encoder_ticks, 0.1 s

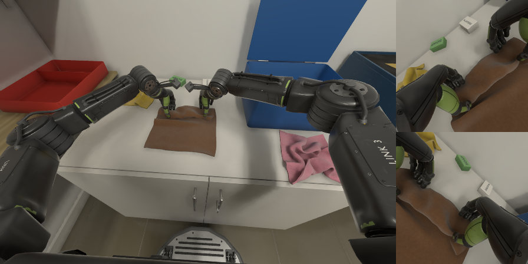R joints 93 13 -105 68 73 -50 54, 630 5 30, -5 9 -100, 97 23 -2, 42, tips 15 19 124, 21 75 125, 4 76 125, -13 76 122, -27 78 109. L joints 74 34 -71 80 61 -68 40, 614 155 30, -11 -10 -99, -99 12 10, 42, tips 15 -18 124, 21 -75 125, 4 -76 125, -13 -76 122, -28 -78 109. Torso joints 295. Base. Head 3 49. Camera 101 5 481, 66 3 -75, 5 -100 0
3107,2197,856,2826,2878,1484,2668,42,15,19,124,21,75,125,4,76,125,-13,76,122,-27,78,109,2888,2440,1241,2955,2741,1271,2501,42,15,-18,124,21,-75,125,4,-76,125,-13,-76,122,-28,-78,109,295,0,0,2048,2080,2602

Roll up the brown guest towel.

3115,2200,861,2831,2882,1475,2665,43,15,19,124,21,75,125,4,76,125,-13,76,122,-27,78,109,2894,2445,1245,2968,2740,1264,2506,42,15,-18,124,22,-75,125,4,-75,125,-13,-76,122,-28,-78,109,295,0,0,2048,2079,2602
